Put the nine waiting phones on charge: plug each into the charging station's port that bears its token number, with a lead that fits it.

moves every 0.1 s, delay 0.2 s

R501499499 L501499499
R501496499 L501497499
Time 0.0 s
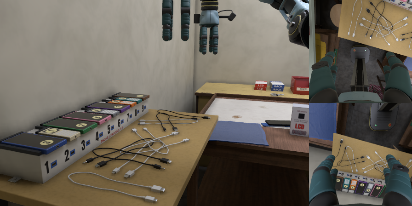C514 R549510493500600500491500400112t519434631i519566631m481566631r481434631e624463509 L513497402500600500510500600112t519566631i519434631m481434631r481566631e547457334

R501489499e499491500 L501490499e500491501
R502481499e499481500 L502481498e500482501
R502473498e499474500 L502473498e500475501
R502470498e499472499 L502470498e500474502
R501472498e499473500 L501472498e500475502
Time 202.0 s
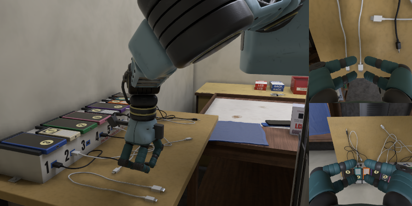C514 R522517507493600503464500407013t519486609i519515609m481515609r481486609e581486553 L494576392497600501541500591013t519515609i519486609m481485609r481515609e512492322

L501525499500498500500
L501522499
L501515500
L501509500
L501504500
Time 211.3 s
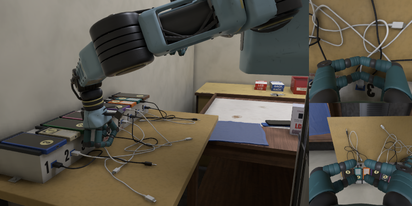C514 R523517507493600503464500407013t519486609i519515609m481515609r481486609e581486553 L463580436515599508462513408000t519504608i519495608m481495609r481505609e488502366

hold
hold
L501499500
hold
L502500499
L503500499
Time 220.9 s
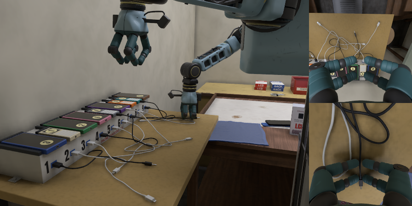C514 R537588528496600500499500600003t519491609i519510609m481511608r481490608e603499552 L487517413493600503465500406013t519514609i519485609m481485609r481515609e497476337

Rt500505500i500495500
Rt500506500i500495500
Rt500506499i500494499
Rt500503499
Rt500506494i500490492m500492495r500508495
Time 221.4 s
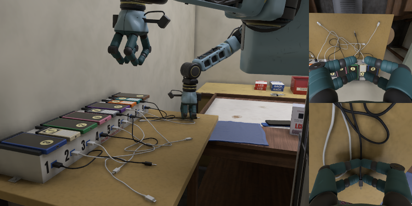C514 R537588528496600500499500600000t519495610i519507610m481511609r481489609e603499552 L487517413493600503465500406013t519514609i519485609m481485609r481515609e497476337

Rt500511489i500483485m500484488r500516488
R501502500t500515484i500479477m500480481r500520481
R502499500t500515486m500484485r500516485
R502493500i500480479m500486487r500514487
R502485500
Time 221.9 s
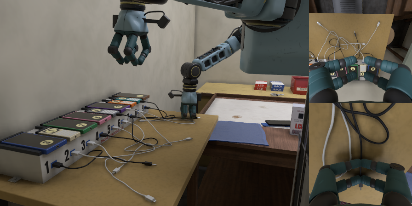C514 R537588528496600500499500600000t519495610i519506610m481506606r481495606e603499552 L486517413493600503465500406013t519514609i519485609m481485609r481515609e497476337

R501480500t500513488i500482483m500489490r500511490
R501480499t500510492i500486488m500492494r500508494
R500485499t500508494i500488491m500495497r500505497
hold
Rm500495496r500505496
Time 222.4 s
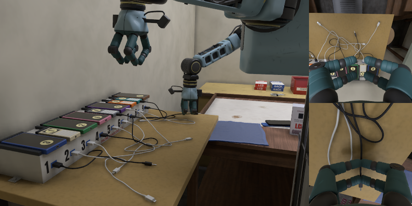C514 R537583528496600500499500600000t519495610i519507610m481506606r481494606e605496553 L487517413493600503465500406013t519514609i519485609m481485609r481515609e497476337

R501499500
hold
hold
hold
hold
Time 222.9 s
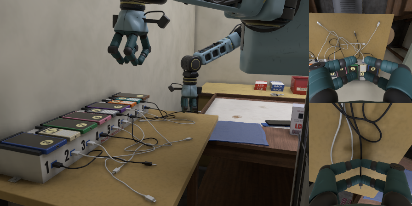C514 R537581528496600500499500600000t519495610i519507610m481507607r481494607e605496553 L486517413493600502465500406013t519514609i519485609m481485609r481515609e497476337

hold
hold
hold
hold
hold
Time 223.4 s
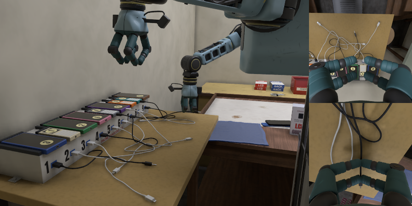C514 R537581528496600500499500600000t519495610i519507610m481507607r481494607e605496553 L486517413493600503465500406013t519514609i519485609m481485609r481515609e497476337

hold
R499497499500494500500
R498493499501487499500
R495487499501476499500
R494482499501466498500e494495502
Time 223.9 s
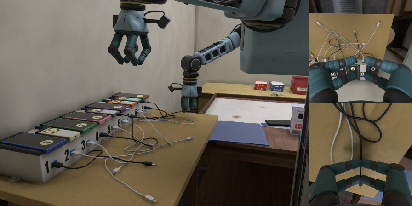C514 R537580528496600500497500600000t519495610i519507610m481507607r481494607e605496553 L486517413493600503465500406013t519514609i519485609m481485609r481515609e497476337

R492479499501458498500t500509493i500487490m500493495r500507495
R491478498501453498500t500511491i500485487m500491493r500509493
R490480496501451498500t500512490i500483485m500489491r500511491
R488482494501451499500t500513489i500482483m500488489r500512489
R485483494501451499500t500514487i500480481m500486487r500514487
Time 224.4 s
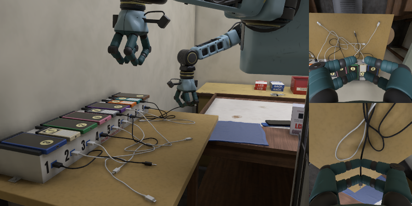C514 R534573528498600500450499586000t519495610i519507610m481507607r481494607e603494554 L486517413493600502465500406013t519514609i519485609m481485609r481515609e497476337

R483485493500451499500t500515485i500479478m500484485r500516484
R483486493500451499500
R483486493500451500500
R483487493500452500500t500515486
R482488491500452500500e480500499
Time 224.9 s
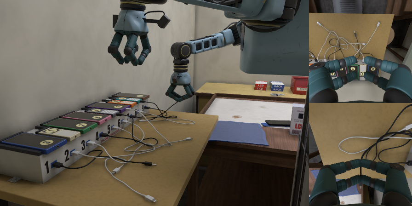C514 R528566526500600500405500530000t519496610i519506610m481507607r481494607e597496554 L486517413493600502465500406013t519514609i519485609m481485609r481515609e497476337

R480491488500451500500
R478494484500451501500
R477496481500451500500i500479479
R475498479500452500500
R472500476500455500500
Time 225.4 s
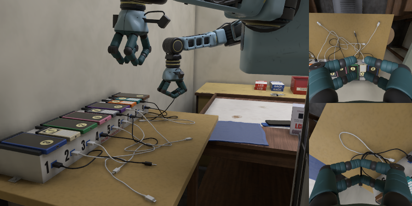C514 R519562522500600500409500458000t519496610i519506609m481507607r481494607e588497553 L487517413493600502465500406013t519514609i519485609m481485609r481515609e497476337

R470503473499460499500
R467507471499468498500
R466512472498476497500
R469514479499485498500
R475514489499492499500
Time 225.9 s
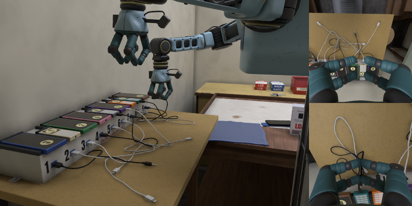C514 R506563512502600499452500412000t519496610i519506609m481507607r481494607e572501548 L486517413493600502465500406013t519514609i519485609m481485609r481515609e497476337

R484510497500497500500
R491506501
R496502502
Rt500513488i500482483m500487488r500513488
Rt500510491i500485488m500491492r500509492
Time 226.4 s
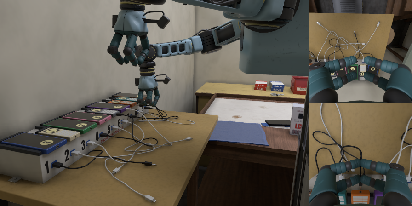C514 R495568507505600498465500406000t519496610i519506609m481507607r481494607e561504541 L486517413493600503465500406013t519514609i519485609m481485609r481515609e497476337

Rt500508494i500488491m500494495r500506495
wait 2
R500500500501500503500t500509493
R498500500502500505500
R497500501502499506500
R496500501501499505500
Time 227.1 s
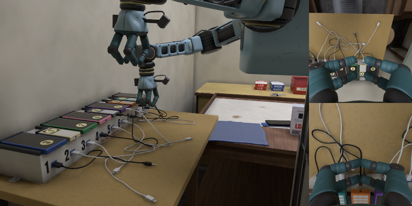C514 R495568507504600499465500406000t519496610i519506610m481507607r481494607e561504541 L486517413493600503465500406013t519514609i519485609m481485609r481515609e497476337

R496500502e499497501
R496500501
hold
hold
hold
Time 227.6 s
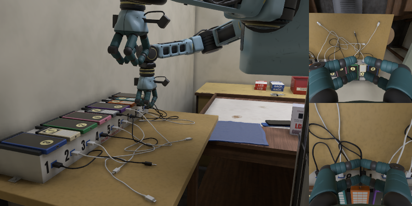C514 R493568507498600501466500406000t519496610i519506610m481507607r481494607e562503542 L486517413493600503465500406013t519514609i519485609m481485609r481515609e497476337

R499500501
R498500501
R496500502t500510492i500486489m500492494r500508493
R495499502t500511490i500484486m500490491r500510491
R493499502t500513489i500482484m500488490r500512489
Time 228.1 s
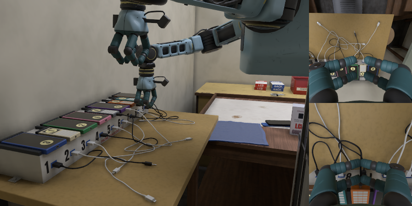C514 R492568508498600501466500406000t519496610i519506610m481507607r481494607e561503542 L487517413493600503465500406013t519514609i519485609m481485609r481515609e497476337

R493500502t500514488i500481482m500487488r500514488
R492500503t500515486i500480479m500485486r500515485
R492500503t500515485i500479478m500484485r500516484
R491500503
R493500503
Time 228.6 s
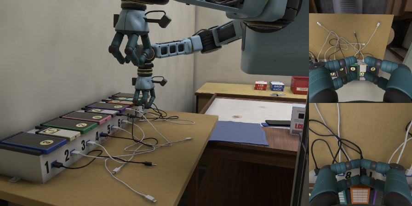C514 R491568508498600501466500406000t519496610i519506610m481507607r481494607e560503541 L487517413493600503465500406013t519514609i519485609m481485609r481515609e497476337

R494499502
hold
hold
R495499502t500515486i500479479m500485485 L498509502500493498500t500502500i500498500m500498500r500502500
R496499501t500508491i500487486m500491491r500509490 L497518502499484496500
R498500500t500493497i500503496m500505499r500495498 L495531503499471493500
